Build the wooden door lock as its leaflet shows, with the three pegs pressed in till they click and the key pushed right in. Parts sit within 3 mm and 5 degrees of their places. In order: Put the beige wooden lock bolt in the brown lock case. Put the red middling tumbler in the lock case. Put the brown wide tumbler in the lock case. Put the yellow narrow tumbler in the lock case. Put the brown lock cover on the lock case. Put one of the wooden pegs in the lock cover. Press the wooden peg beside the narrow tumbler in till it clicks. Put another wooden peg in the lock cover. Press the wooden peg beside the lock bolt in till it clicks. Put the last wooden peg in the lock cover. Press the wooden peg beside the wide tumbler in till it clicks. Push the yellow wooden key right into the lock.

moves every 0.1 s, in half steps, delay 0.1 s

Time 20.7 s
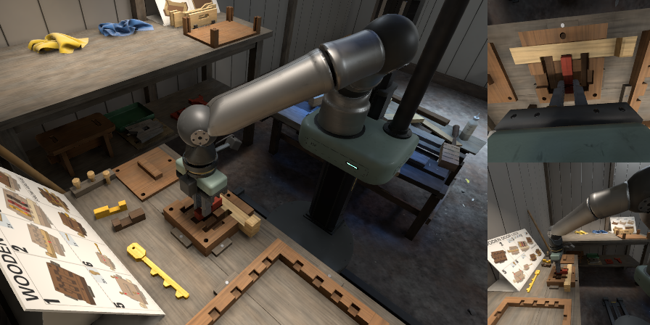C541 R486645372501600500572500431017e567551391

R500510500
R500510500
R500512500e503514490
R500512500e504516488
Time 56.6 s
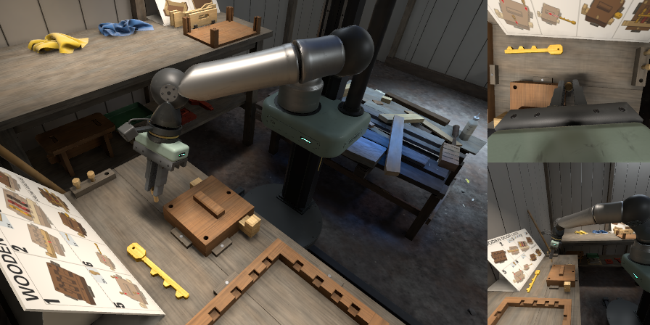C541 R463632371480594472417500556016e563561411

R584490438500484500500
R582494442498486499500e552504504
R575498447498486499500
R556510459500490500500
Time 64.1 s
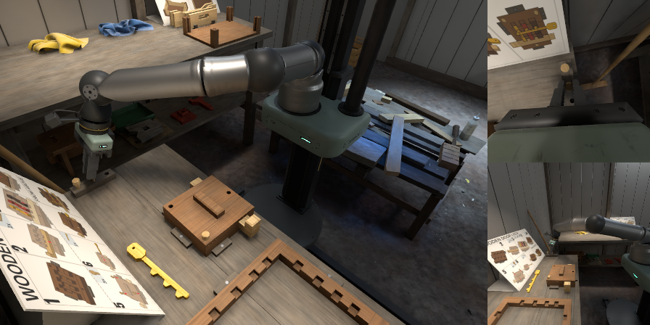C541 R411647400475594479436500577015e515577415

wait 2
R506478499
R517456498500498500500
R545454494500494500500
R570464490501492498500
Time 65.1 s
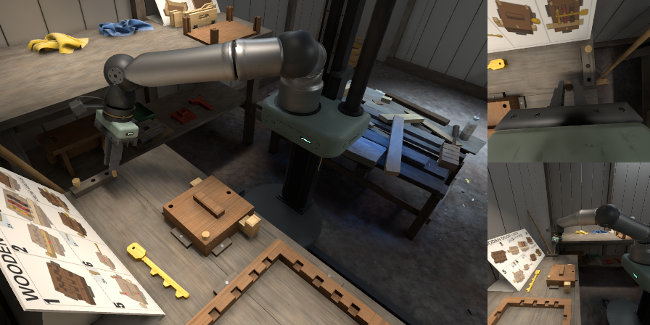C541 R436635396477595476428500569016e538563412

R598490484500486500500e588476496
R599490485500486500500
R599492485501488498500
R599490485501488498500
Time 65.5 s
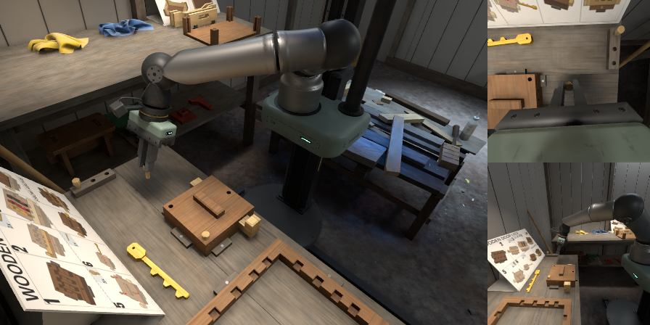C541 R458632393480594474421500562016e558557413

R600490483501486498500
R599490485500486500500
R598492484500488500500
R596494485500488500500
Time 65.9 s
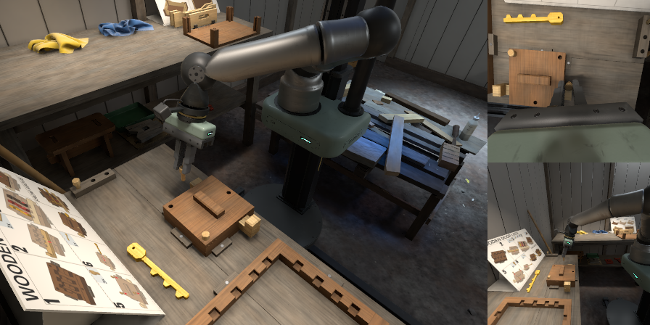C541 R480630390482594472416500554016e577552418

R592498484500488500500e577494528
R582500487500490500500
R560512490501492498500
R535518494
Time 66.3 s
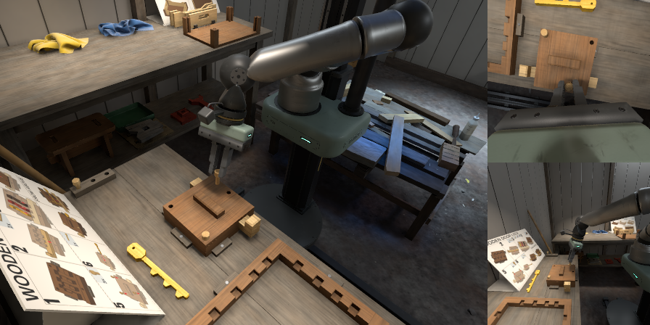C541 R497630387484594471412500547016e592551424

R515520496500498500500
R506514499
hold
hold
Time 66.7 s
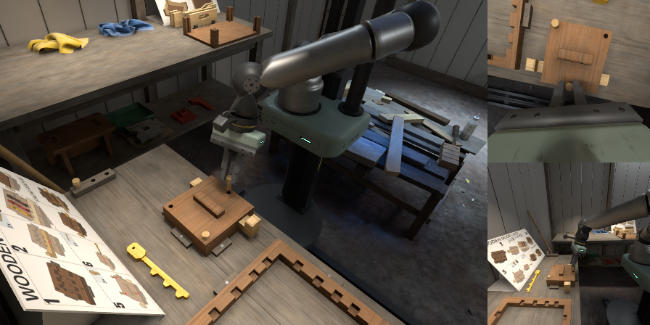C541 R500634387485594471411500546016e593552424

hold
R500506500505500496500
R499514502508500493500
R498522499506500495500
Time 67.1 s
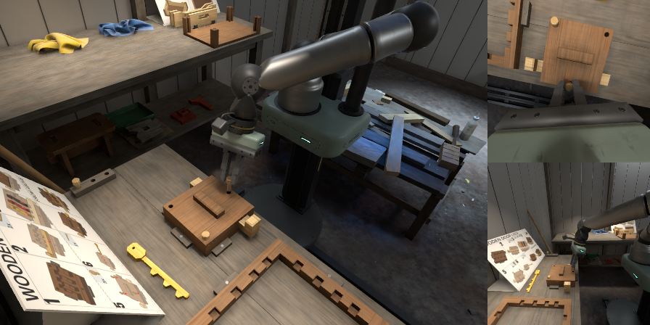C541 R500636387488596474411501546016e591553423

R500524500
R500526500
R500524500
R500520500
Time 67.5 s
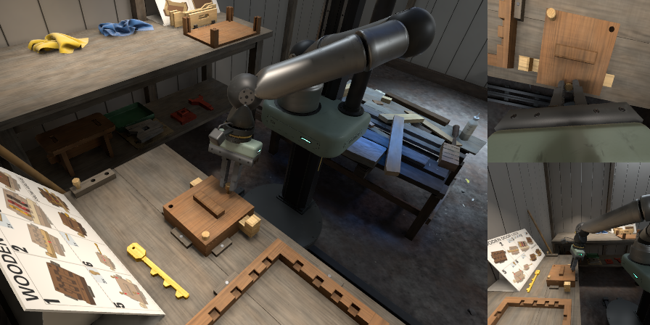C541 R500640387488596475411501546016e590555421

R500516500500500500510
R500510500500500500506
hold
hold
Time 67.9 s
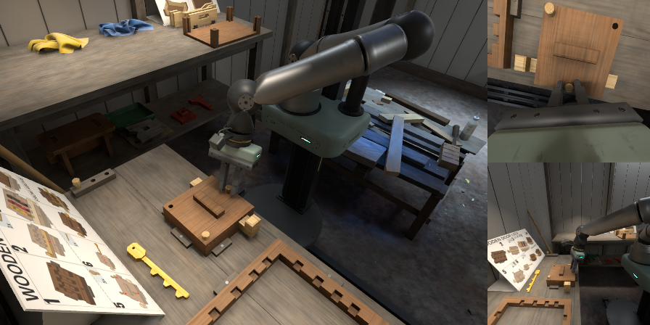C541 R500643387488596475411501546022e590556420

R500498500
R500490500
R500482500
R500480500
R494480501
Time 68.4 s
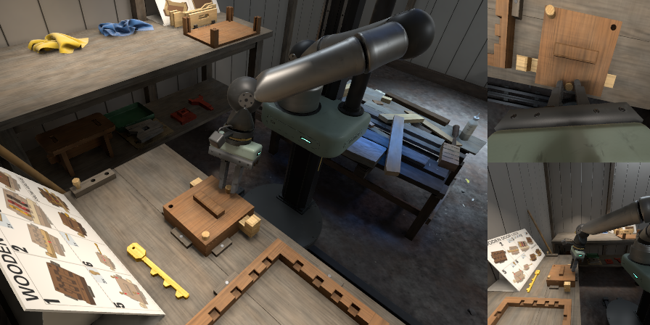C541 R499640387488596475411501546022e590554421

R486488505
R480498507
R484508505
R492516504
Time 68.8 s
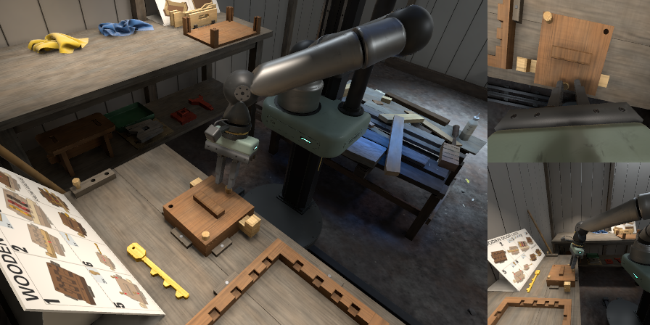C541 R496638388488596475411501546022e587554420

R499520502
R500522500
R500526500
R500524500
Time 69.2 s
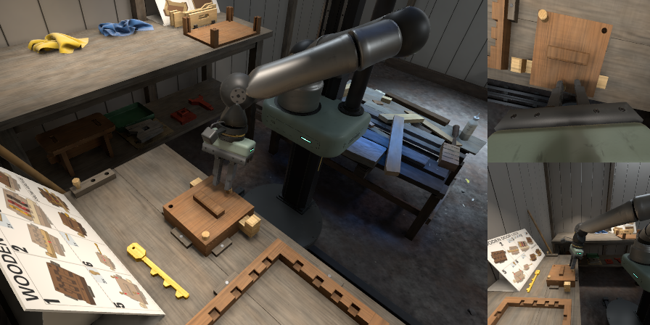C541 R496641388488596474411501546022e586554420

hold
hold
R492500501e501508496
R478478503502502501512e492502497
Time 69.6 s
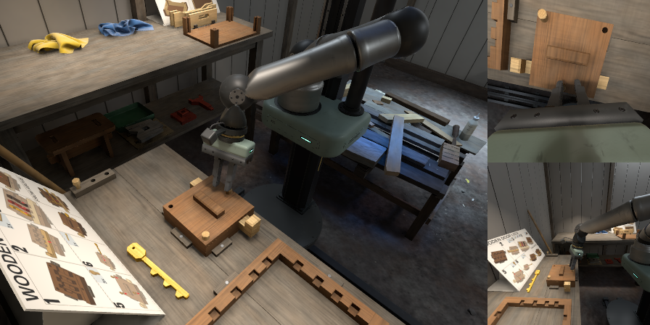C541 R495641388489596474411502546022e586555419

R445466506500508503500
R417470507500510503500
R401482508499512502500
R397488510499514502500
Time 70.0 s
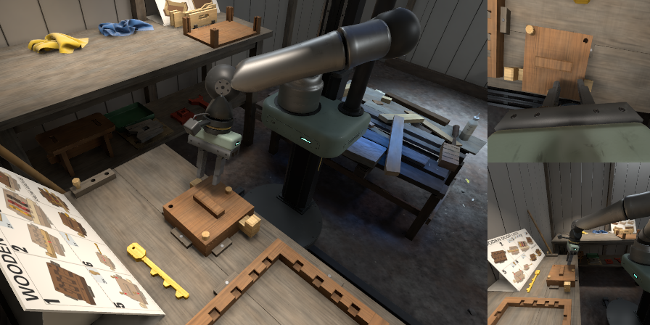C541 R482635389486596475414501551034e574555416

R396494512498514503500
R392498511498514503500
R392498511498514503500
R392498511498514503500
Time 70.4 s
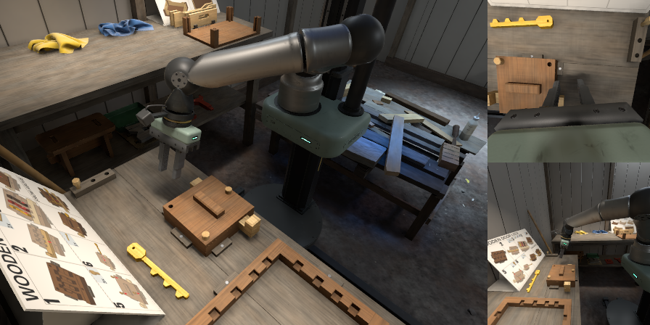C541 R458634391482595476420500560034e554559412

R390498512498514503500
R390500510498514503500
R391500508498514503500
R393498509496512502500
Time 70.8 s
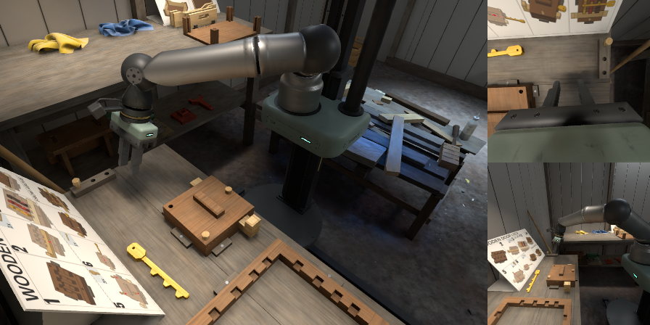C541 R434634394478595477427500568034e533565412

R396502509495512504500
R404508508496512505500
R428516503498508503500
R452522497499506502500
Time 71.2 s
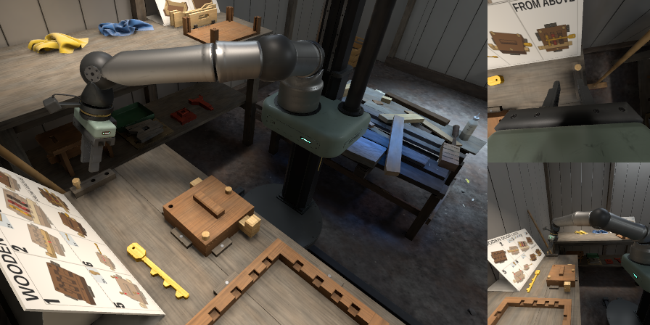C541 R412635396474594477433500575034e515573417

R476520495
R491516496
hold
hold
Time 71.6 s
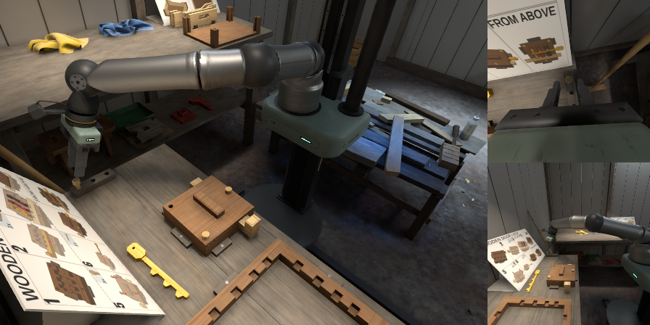C541 R407639395474594477435500576034e512576417

hold
R495514496499500502500
R490526493
R490530493
